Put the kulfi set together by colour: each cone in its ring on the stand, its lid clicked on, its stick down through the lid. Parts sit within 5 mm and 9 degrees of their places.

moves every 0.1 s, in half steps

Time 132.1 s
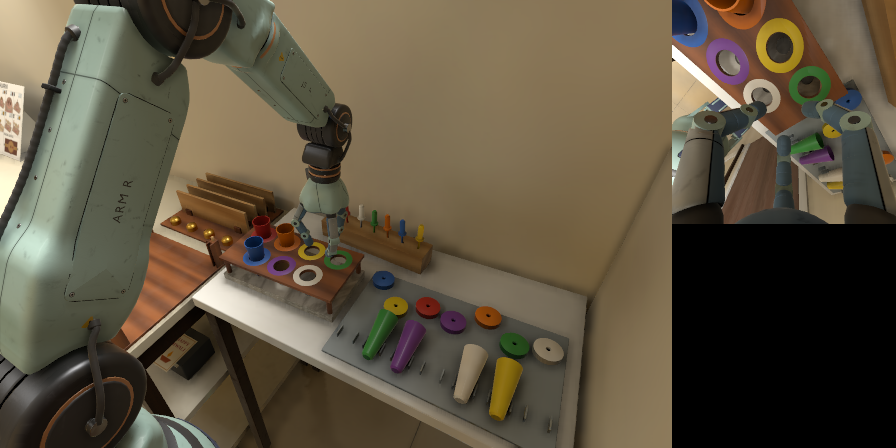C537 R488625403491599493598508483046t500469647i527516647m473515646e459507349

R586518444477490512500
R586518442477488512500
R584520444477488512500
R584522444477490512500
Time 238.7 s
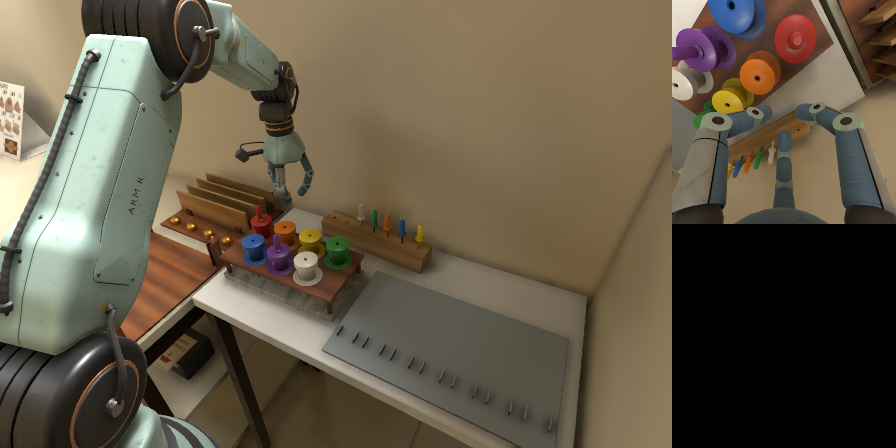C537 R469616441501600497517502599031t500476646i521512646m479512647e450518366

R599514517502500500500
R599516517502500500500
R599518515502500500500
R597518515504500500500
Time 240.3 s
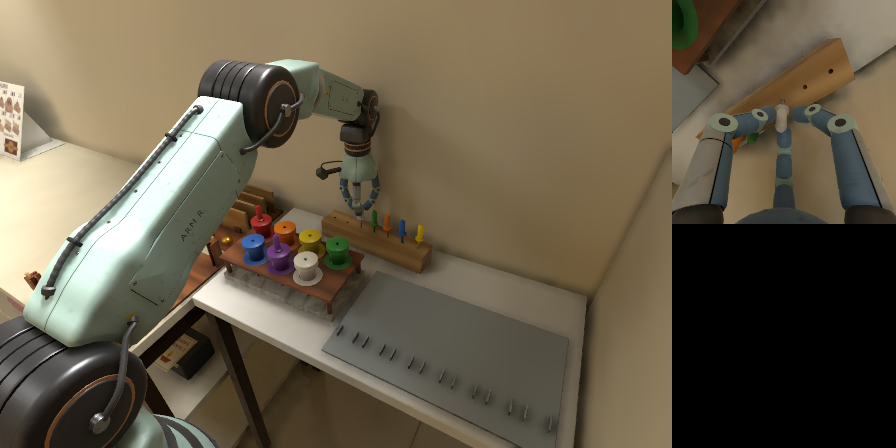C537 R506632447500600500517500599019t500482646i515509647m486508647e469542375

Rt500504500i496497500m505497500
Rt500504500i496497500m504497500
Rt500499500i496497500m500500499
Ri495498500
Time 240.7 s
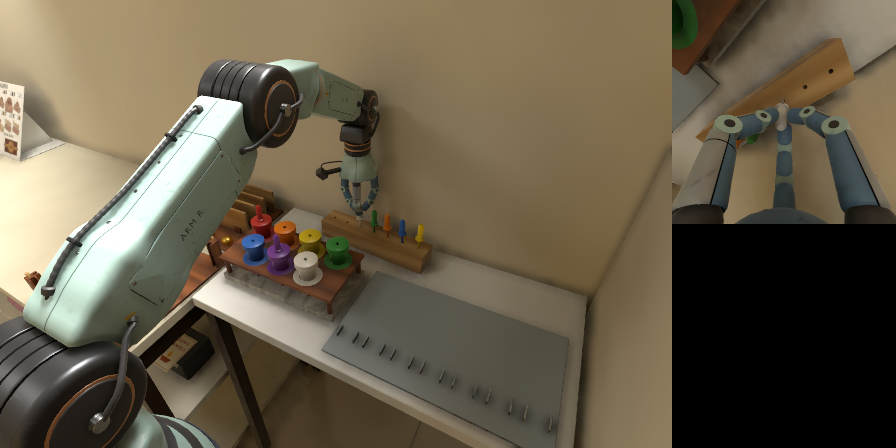C537 R506632447500600500517500599012t500485647i511506647m489507647e469542374

R500496500i495498500
R500470500i495497500
R498440498i495497500
R489424485t500504498i496497497m504497498
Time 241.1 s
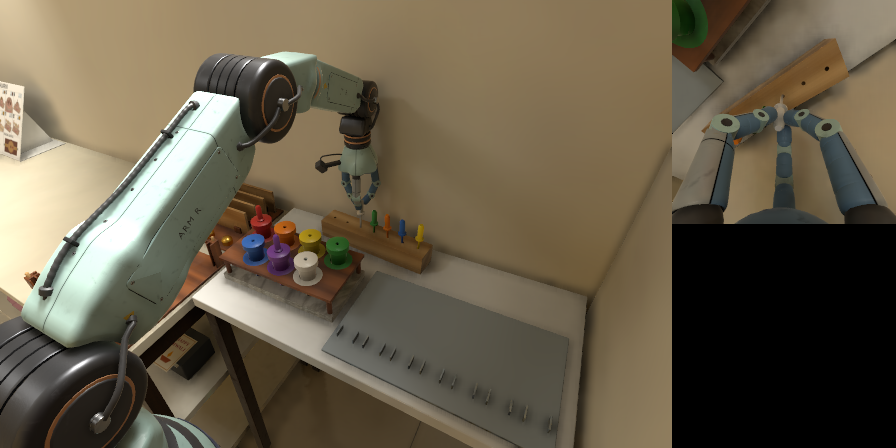C537 R506628447500600500517500599010t500483647i507504647m488508646e469538373

R478422468t500507497i494496495m508495496
R466428447i496498496m507496497
R455440431i495497497m507495497
R448450420t500507497i494497496m507494496
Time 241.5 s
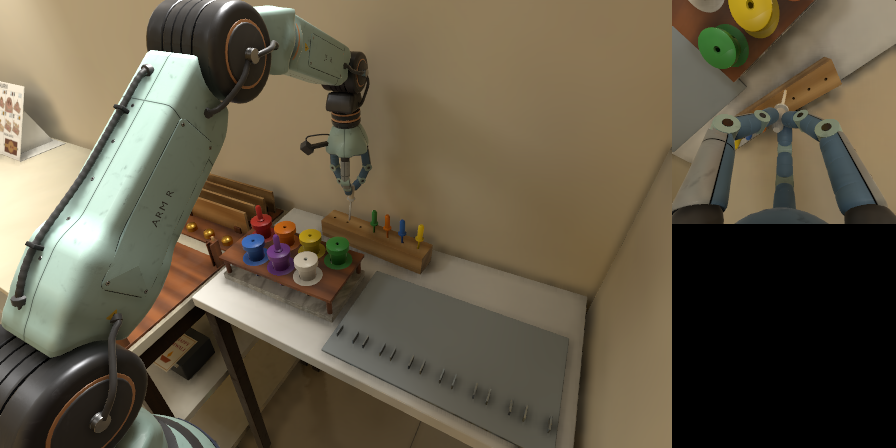C537 R499611437501600500517499599006t500485646i505503645m490507646e463520363

R444458416t500508497i492496495m509493495
R442466414t500509496i491495494m510492494
R440474413t500509496i490494494m511491493
R440484411
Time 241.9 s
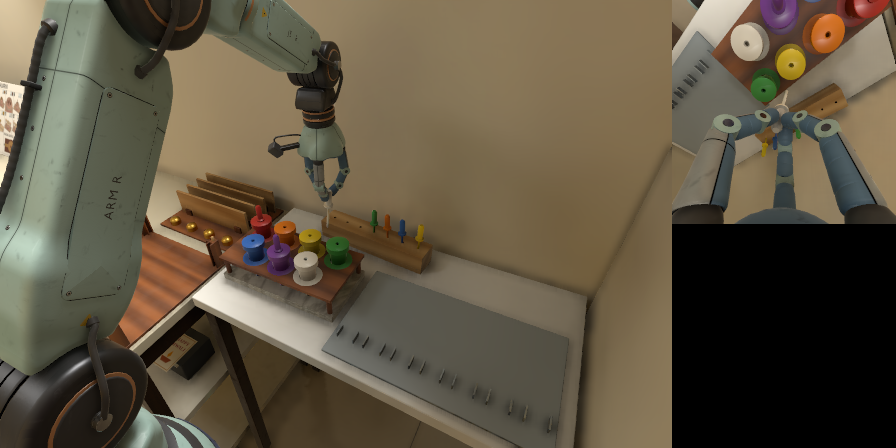C537 R486603418501600501517499599000t500488645i502501644m492505645e454503346

R442494416t500508497i492495495m510494494
R451506426t500507497i491496494m510495494
R464514445t500501502i501502503m501500502
R480510472t500501502m501500502
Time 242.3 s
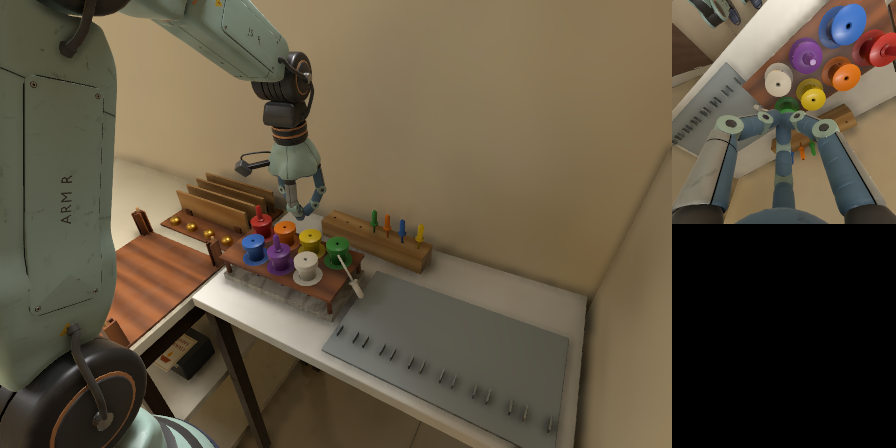C537 R476604402501600500517499599000t500488645i503500644m491504645e448496333

Rt500503501m502499501
Rt500506500m505497500
Rt500506499m506497499
Rt500507499
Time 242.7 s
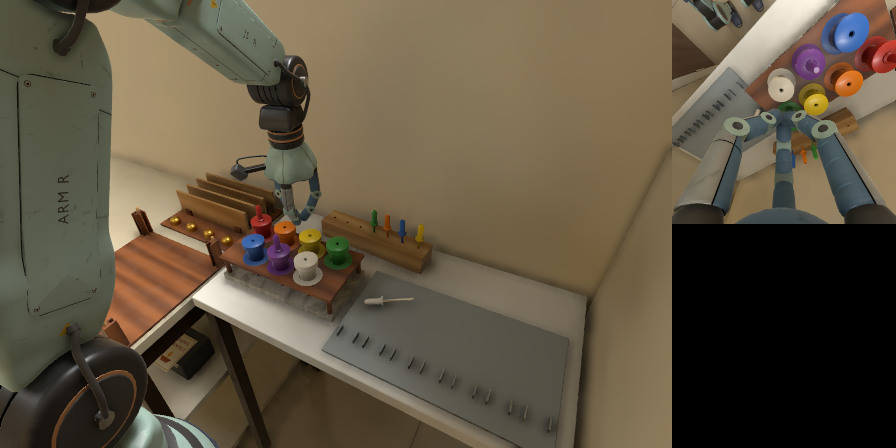C537 R475604401500600500517500599000t500490648i505503647m492505648e447495333

Rt500506497i495497497m507496496
Ri494496496m507496495
Rt500505497m508496496
R504502498
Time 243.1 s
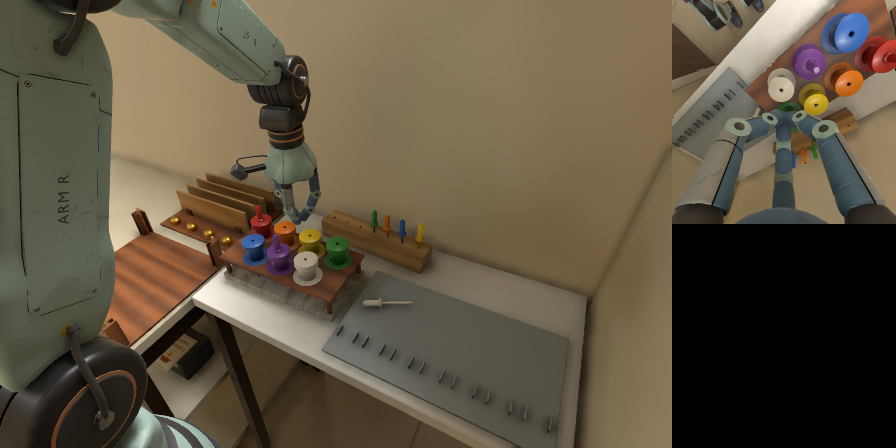C537 R475604401500600500517500599000t500492647i504503647m492504648e447495333

R521510493502496504500t500500498i500499498m502499497
R539520489503490508500t500491499i510505499m493504498
R551534486507482515500t500488499i516508500m487508499
R553548484509478519500t500487500
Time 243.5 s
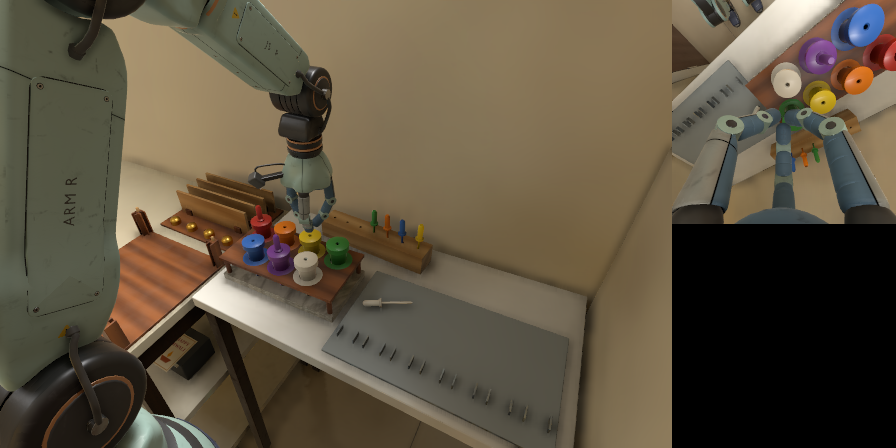C537 R481607399496600502511499599006t500487646i508505646m490505646e452497335

R553554484509476521500i509506501
R553556486509474521500
R551556486509474521500
R549558486509474521500
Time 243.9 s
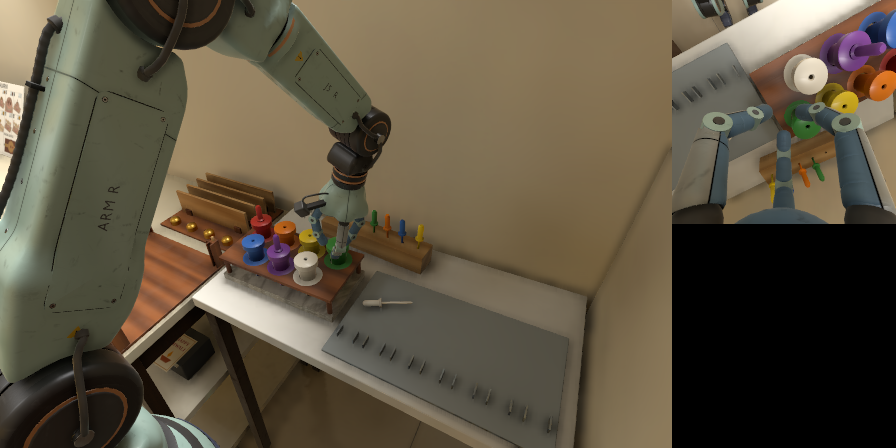C537 R493621395477597506491492599031t500477646i520512647m480511647e465505341

R549558486511474519500
R549558486511474519500
R549558488509476519500
R547558487507476519500
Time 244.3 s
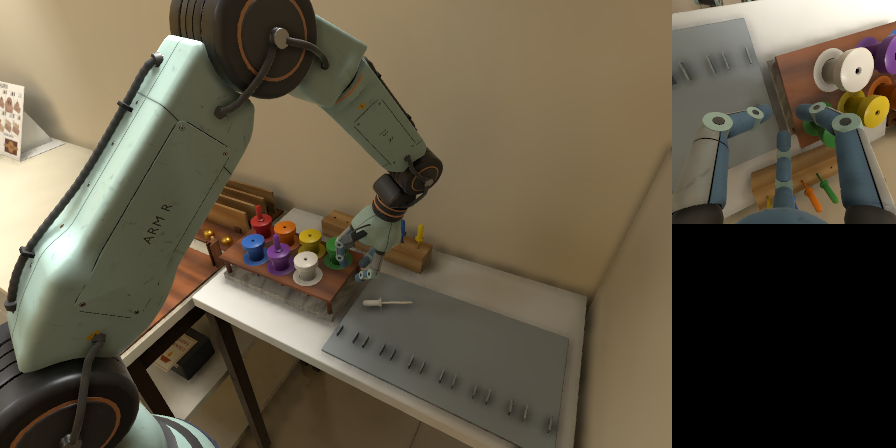C537 R504633393461592507474482595031t500476646i520512647m480512647e480518346

R541550489505482514500
R533542490505490508500
R519524493
hold
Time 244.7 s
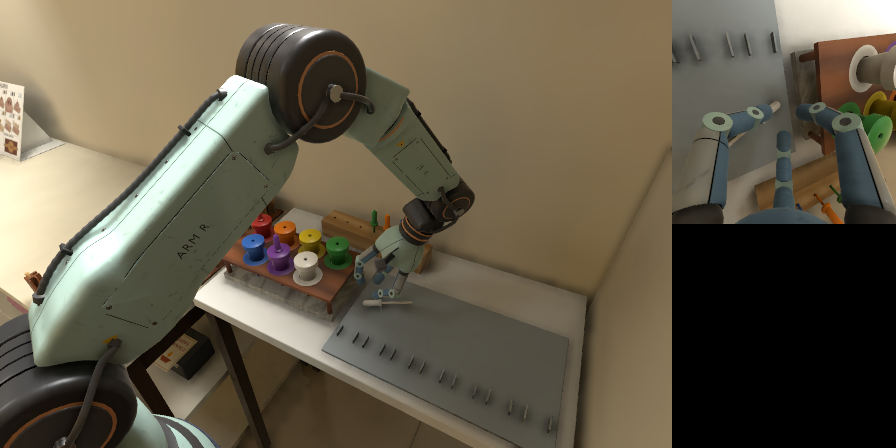C537 R511642391453588506467476591031t500476646i520512647m480512647e489528349

R500500500500500500500
hold
hold
R496528500t500505500i495497500m505498500
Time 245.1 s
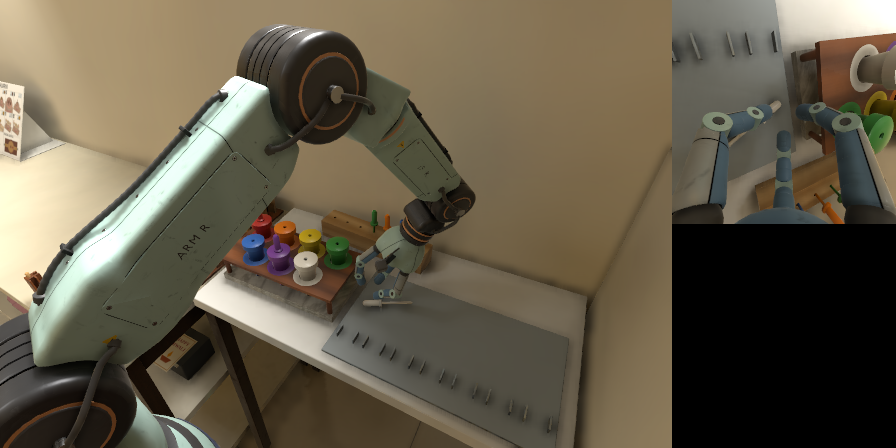C537 R511642391453588506467476591031t500476646i520512647m480512647e489528349

R494554502
R496554502500502500500t500505500i495497500m505497500
R498544500t500505500i495497499m505497499
R498526498t500505500i495497500m505497500
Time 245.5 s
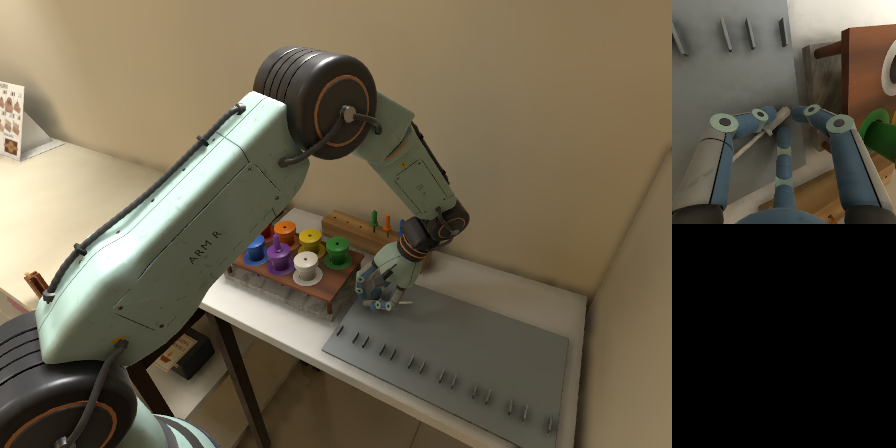C537 R510653391453588506468476592019t500482646i515509647m485509647e492535351

Rt500505500i495497500m504497500
Rt500505500i496497500m504498500
Rt500499500i495497500m500500499
Rt500501499i498499499m502498499
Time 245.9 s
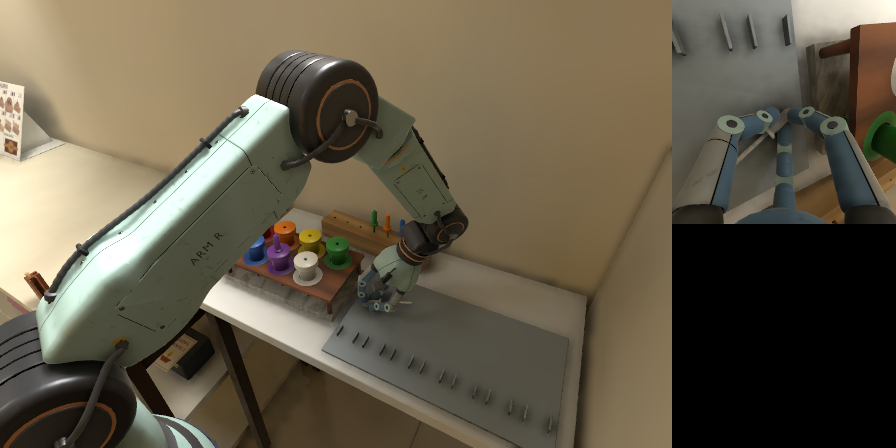C537 R510654391453588507468476592012t500486647i511506648m487508647e492535351

Rt500506497i493496496m507495496
R502500498t500507497i492496495m509494496
R513490487500506500500i493496496m508495496
R526482472500512500500t500506498
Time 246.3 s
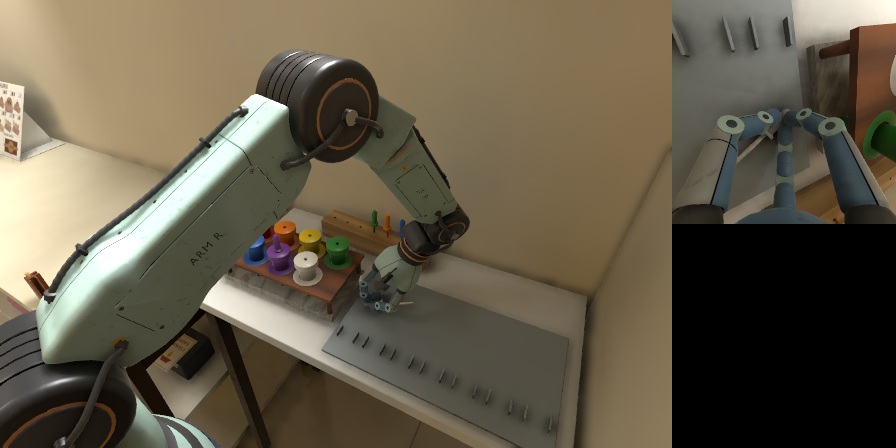C537 R511653390453588507469476592003t500489645i506503645m492506646e493534350

R535486460500516500500
R539496457500518500500t500504498i496498497m505497497
R535510460498516500500t500504498i494497497m507496497
R524516474498510500500t500502501i499500502m500499502
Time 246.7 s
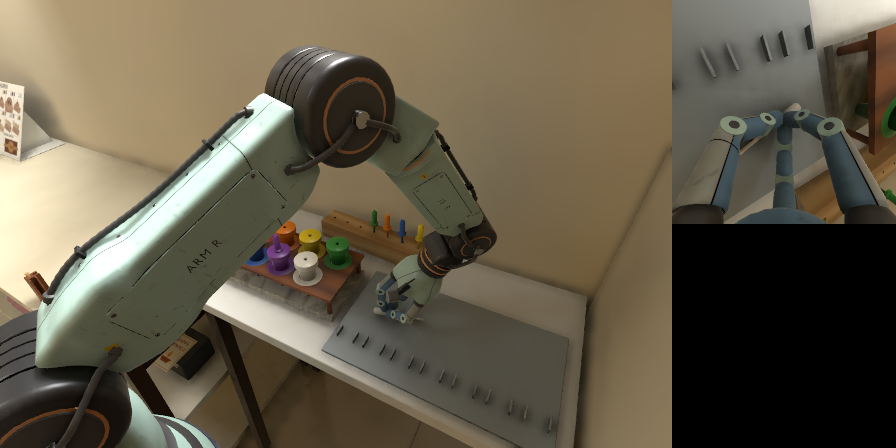C537 R519652381455588513481476595000t500491645i506503644m495505644e496533344

R511512489t500501502i499500502
R496498504500498500500t500502502i496500501m497497504
Rt500504501i494499499m497496503
R496502504t500501499i495500498m497498501
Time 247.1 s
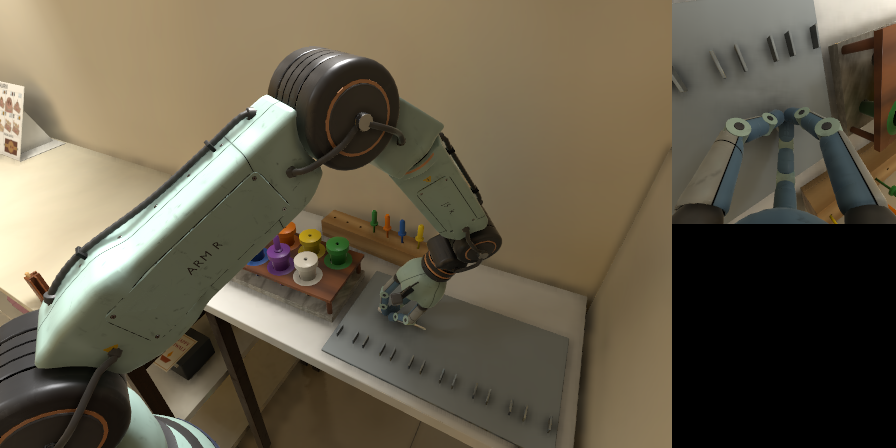C537 R520652380455588513482476595000t500492648i509503648m496505646e497533343

Rt500507497i489496495m504494497
Rt500511494i483492491m509491494
Rt500508497i488495494m505494497
R498494502498498498500t500504498i491497496m502495498
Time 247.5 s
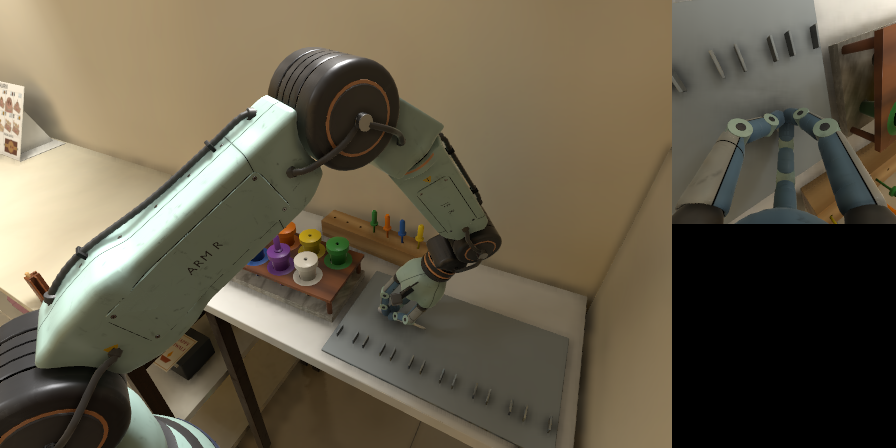C537 R520652380455588513482476595000t500493647i508502648m497505646e497533343

R498480504496494494500t500496499i500502497m494500499
R496472506493488487500t500488499i509507498m486505500
R496478506489480481500t500486500i513509499m484507501
R493488508486476477500t500487500
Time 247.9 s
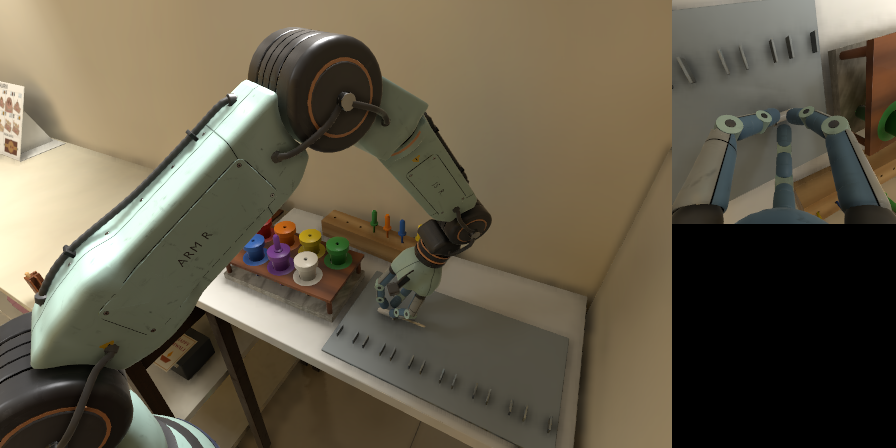C537 R519647381462592505471483594016t500483646i514507646m486508646e492528345

R493492508486476475500
R493492508486476475500t500497500i502502500
R491492507486476475500
R491492509486476475500
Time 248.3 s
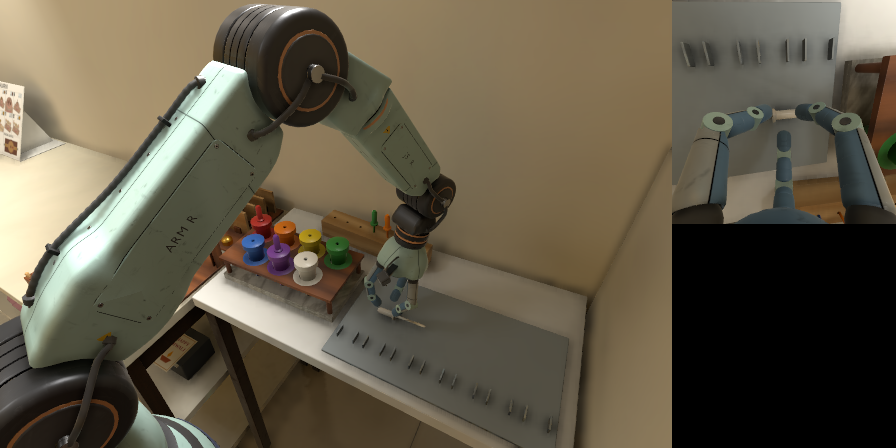C537 R518646382481598490453500588031t500476647i520511647m480512647e484523349

R491494507486476475500
R491494507486476473500
R489496507486476475500
R491496507486476475500
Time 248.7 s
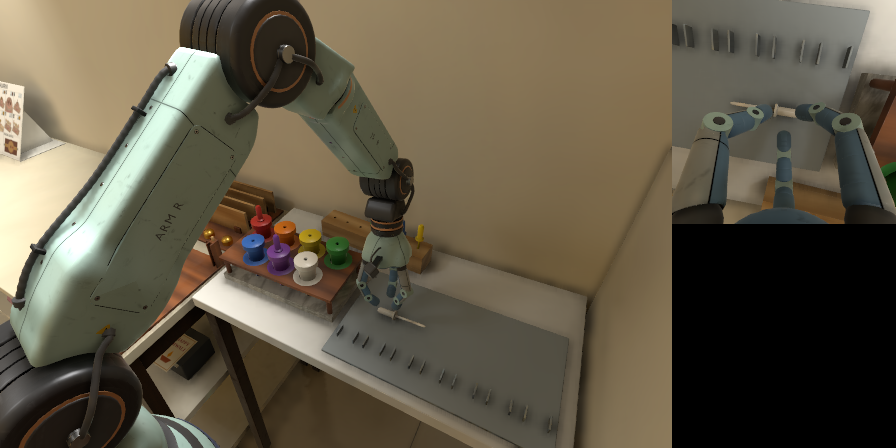C537 R517645383503597478440520577031t500476647i520512647m479512647e476520353

R491494507486476475500
R489494507486476475500
R489496507486476475500
R491498507486476475500
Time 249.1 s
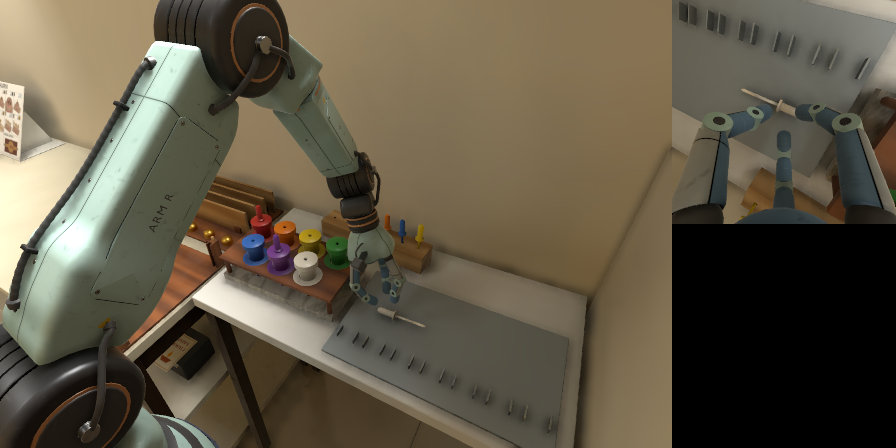C537 R516643384523593471433537564031t500476647i520512647m479512647e469519357

R491498507486478475500
R491496507488478477500
R489496507489482481500
R492498505493488487500
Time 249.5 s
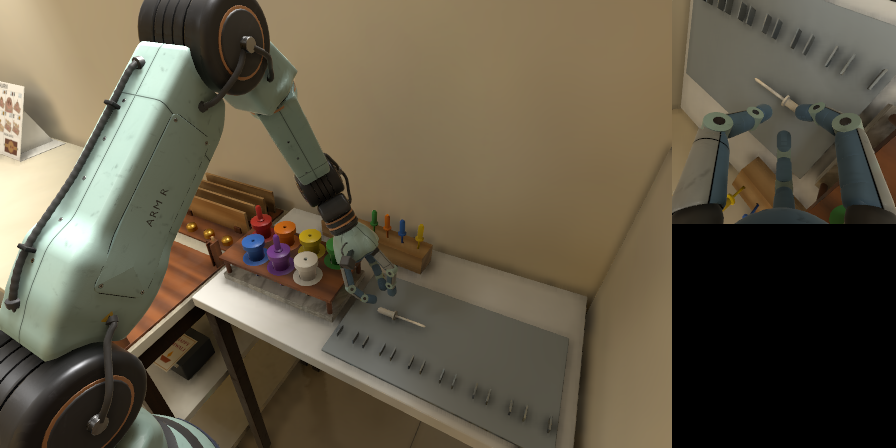C537 R514642386544584468432555548031t500476647i520512647m479512647e464520361

R496500502496494494500
R500500500
hold
hold
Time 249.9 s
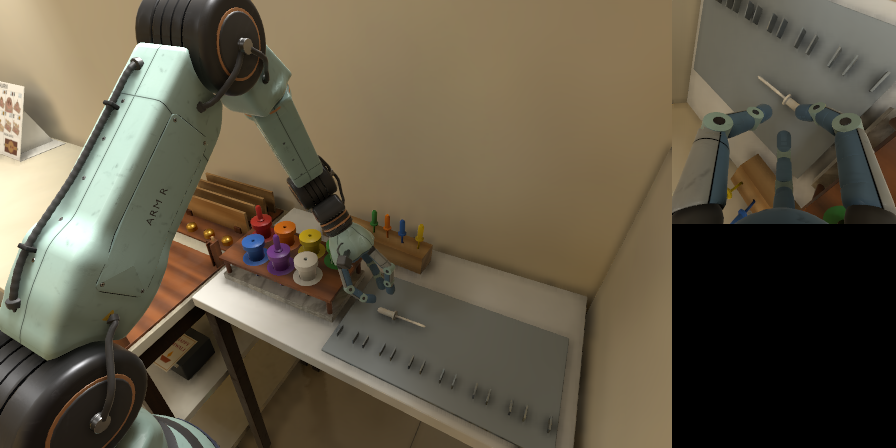C537 R514642386549581468432559544031t500476647i520512647m479512647e463520362

R505526490498498496500t500505500i496497500m505497500
R507552484495498492500
R505558488496498494500t500506500i496497500m505497500
R502546496t500506500i495498500m505497500
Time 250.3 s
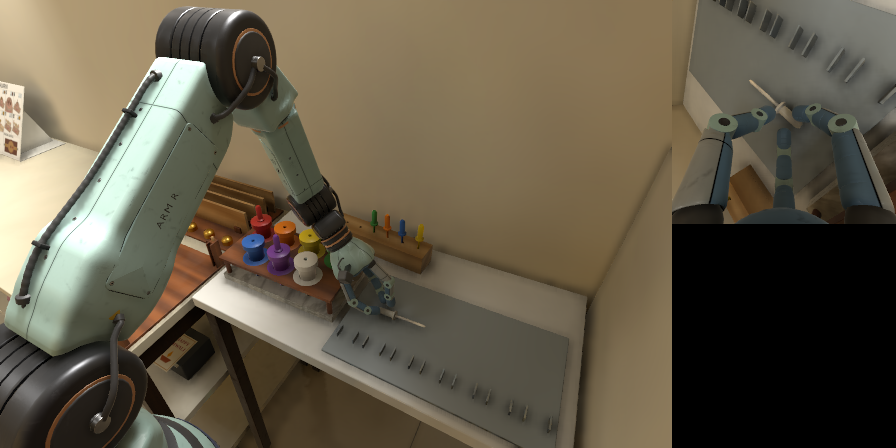C537 R515651384553578466434563542022t500481647i516509647m484509647e465526367

R500526498500500498500t500505500i495498500m505497500
R500508500t500505500i495498500m505497500
Rt500505500i495497500m506497500
Rt500505500i500500499m501500499
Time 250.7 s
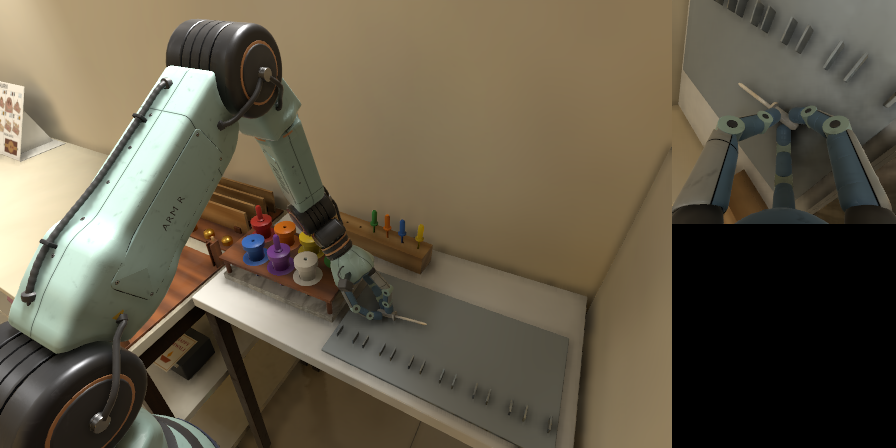C537 R515654384553578466435563542011t500488647i513507647m488506648e466529368

Rt500505500i500500499
Rt500506500
R502496498t500502499i495498498m505498498
R508470495t500505497i490495496m510494496
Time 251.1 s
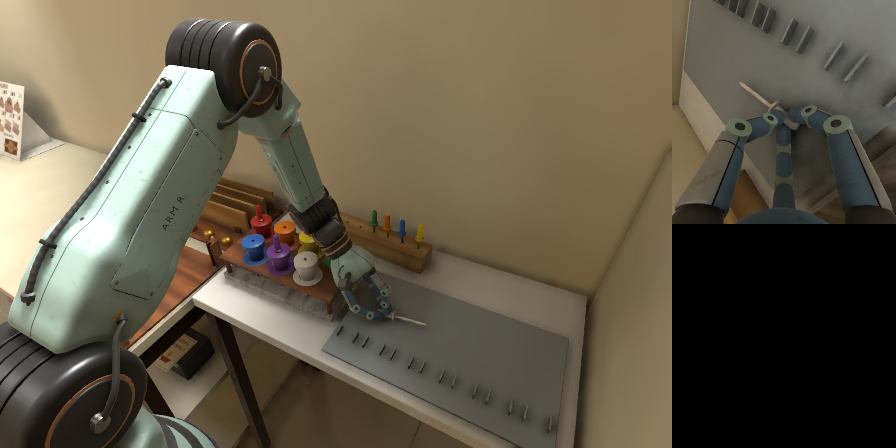C537 R515654384553578466435563542008t500493647i513507646m488507647e466529368

R517442489i492496496m509495496
R523424486t500504497i493496497m508496496
R523418486500500502500t500505497i494496497m507496496
R504422494505500512500t500502501i499499502m502499501
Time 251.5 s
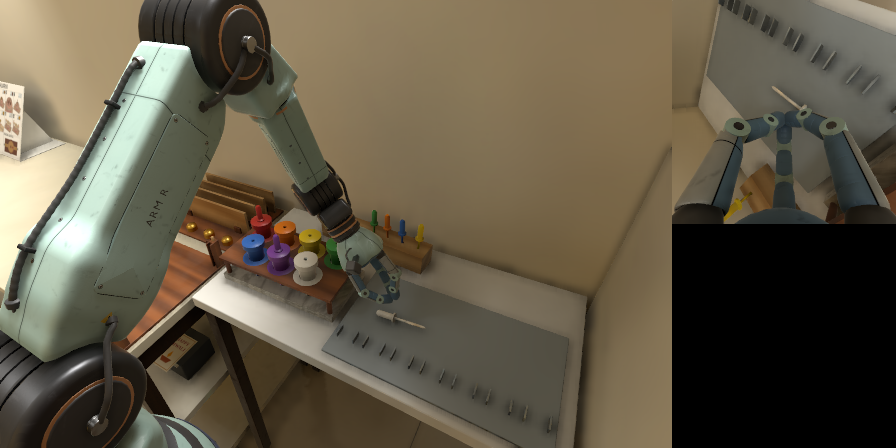C537 R519639381553578467434562542000t500494645i507504645m493504645e464518359

R486434505510500523500
R477452508514500529500i498499501
R477464510518500533500i495497500m504497500
R477470510517502535500t500505497i495497497m505497497
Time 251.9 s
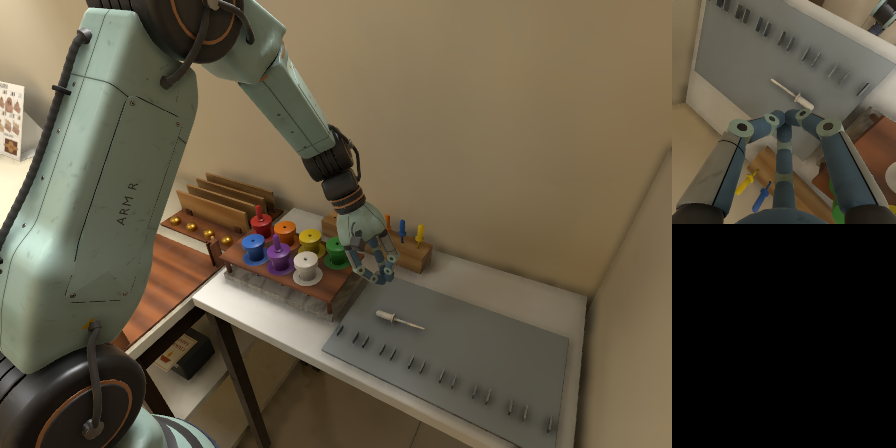C537 R515627383535590476423543548000t500493648i508505647m493505647e462507348

R477472510517502535500t500506497i495497497m506496497
R475472512517500535500i495497496
R473474512519500536500
R473476512519500536500
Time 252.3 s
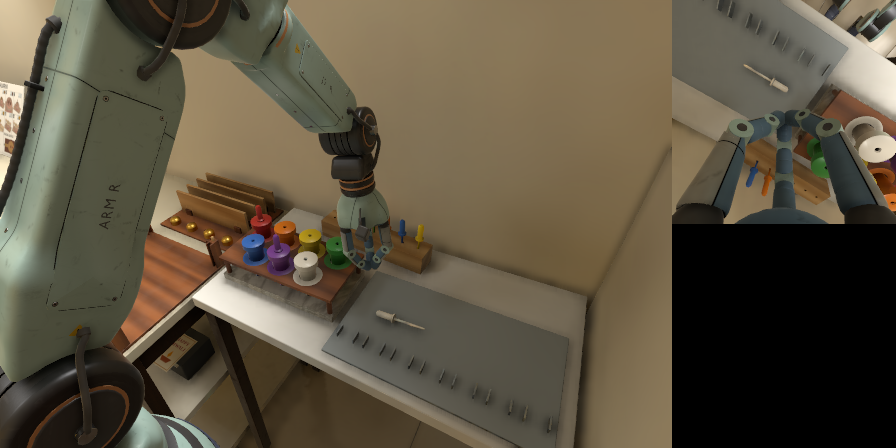C537 R508621386510599489416514552000t500494647i507504647m493504647e462503341

R475476510517500535500
R473476512517500535500
R473478512518500533500
R471478512517500535500m505497497
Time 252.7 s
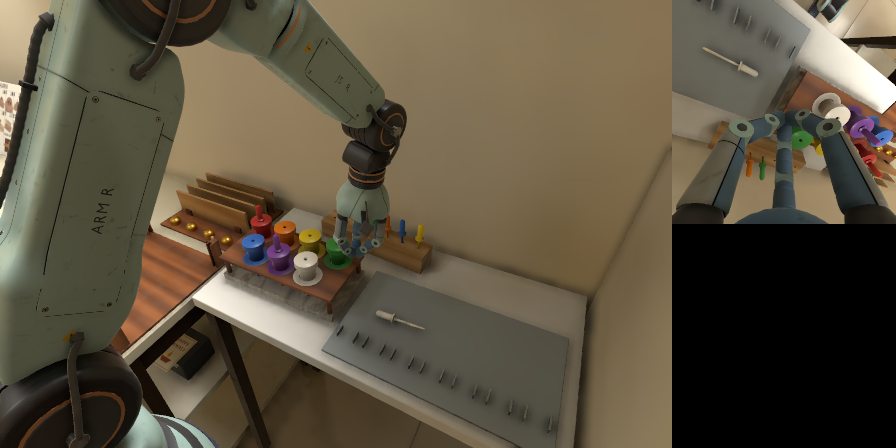C537 R502617388488599501415489552000t500494647i507504647m493504647e464502337

R471478512519500536500
R473478514519500536500
R473480512517500535500t500505498
R471482512517500535500
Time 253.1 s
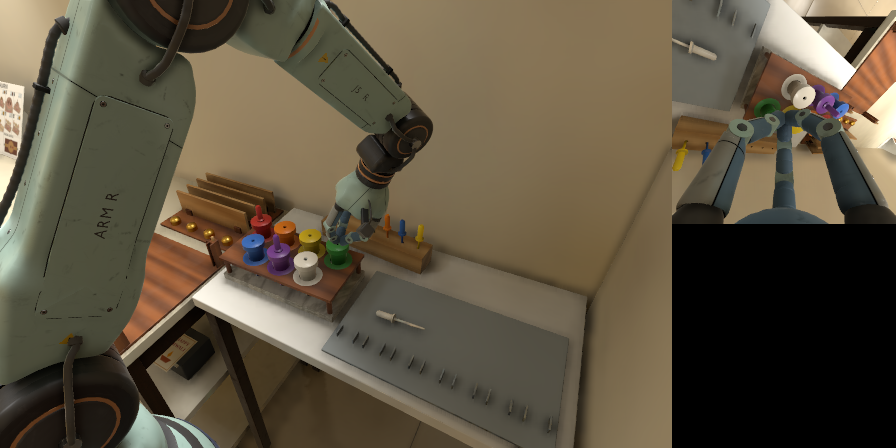C537 R495611392460590516423457548000t500494647i507504647m493505647e468504336

R469482514519500536500m505497497
R471484514517500535500t500504497
R469486514517500535500
R469486514517500535500i495497497
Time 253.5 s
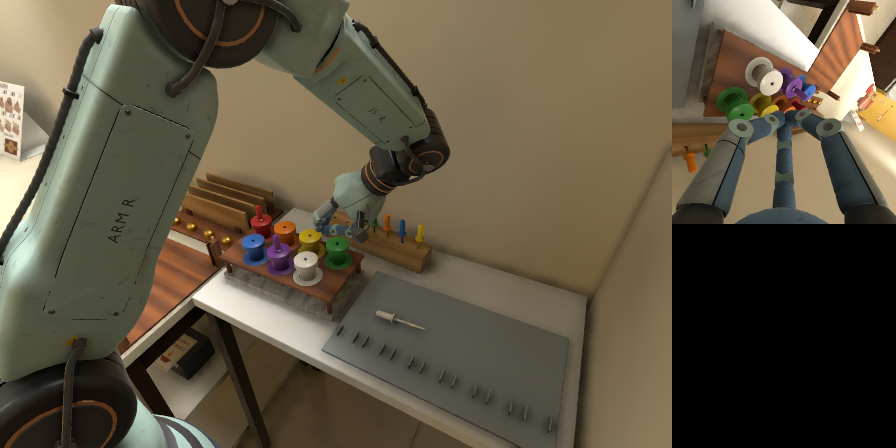C537 R488607395440576526436435541000t500494647i507504647m493505647e473507337

R467488514518500533500
R463498515516500527500
R465506515511502521500
R479506511
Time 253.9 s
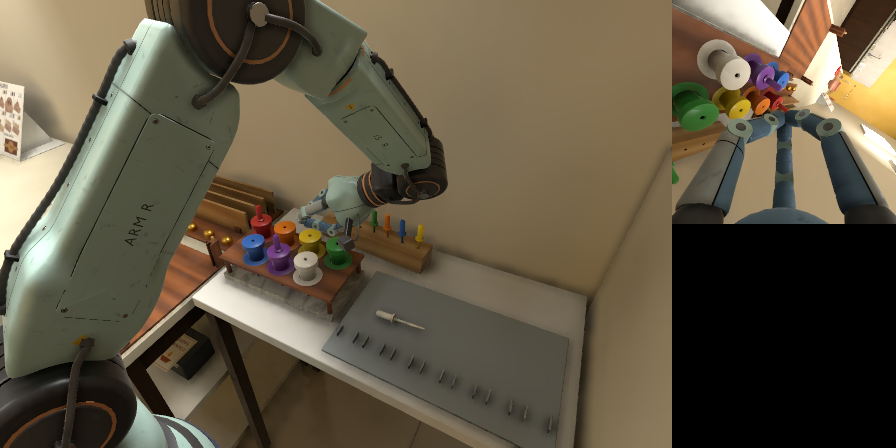C537 R479605399424555535454417532000t500494647i507504647m493504647e477511340

R494502502502500504500i496498498m504498498
hold
R500500500t500504498
R502502500498500498500
